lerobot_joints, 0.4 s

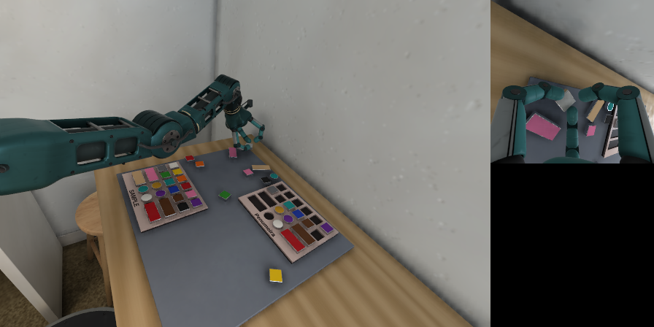R joints -27 67 42 6 -74 112, 720 262 49, 47 -33 -82, -16 -94 29, 28, tips 0 -23 137, 17 10 135, -21 12 138. Torso joints 474. Base. Camera 283 -324 476, 47 66 -58, 86 -50 12
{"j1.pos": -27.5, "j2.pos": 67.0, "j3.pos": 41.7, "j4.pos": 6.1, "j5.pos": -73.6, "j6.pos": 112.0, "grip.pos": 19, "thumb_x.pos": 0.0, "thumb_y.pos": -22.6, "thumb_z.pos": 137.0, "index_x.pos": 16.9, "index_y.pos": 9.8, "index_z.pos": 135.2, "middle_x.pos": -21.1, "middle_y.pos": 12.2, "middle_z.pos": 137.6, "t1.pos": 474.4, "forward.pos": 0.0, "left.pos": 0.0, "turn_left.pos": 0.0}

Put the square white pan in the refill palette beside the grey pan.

{"j1.pos": -18.7, "j2.pos": 57.6, "j3.pos": 64.1, "j4.pos": 17.9, "j5.pos": -90.2, "j6.pos": 95.3, "grip.pos": 9, "thumb_x.pos": 0.0, "thumb_y.pos": -19.3, "thumb_z.pos": 135.4, "index_x.pos": 17.0, "index_y.pos": 9.4, "index_z.pos": 135.2, "middle_x.pos": -16.0, "middle_y.pos": 9.3, "middle_z.pos": 134.9, "t1.pos": 474.4, "forward.pos": 0.0, "left.pos": 0.0, "turn_left.pos": 0.0}
